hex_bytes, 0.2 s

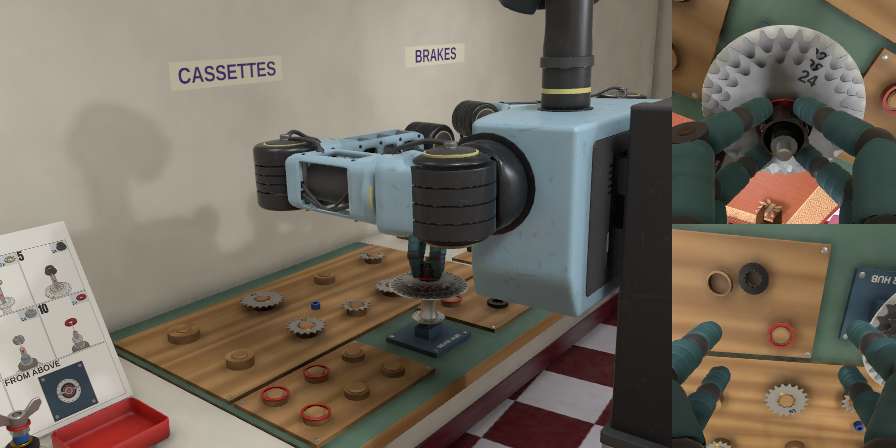R 248 379 1255, 0 100 0, -60 0 -80, 84, tips 19 -50 131, 19 50 131, -19 49 131, -19 -50 132. L 147 400 1145, 0 100 1, 28 -1 96, 13, tips 20 14 131, 19 -16 131, -19 -16 131, -19 15 131. Base. Camera 530, -1 27 96, 100 4 0

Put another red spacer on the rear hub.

800800800800800800407800800800800800800800800800800800800800800800800800800D2780087580D80078181980078181880088F824800800800
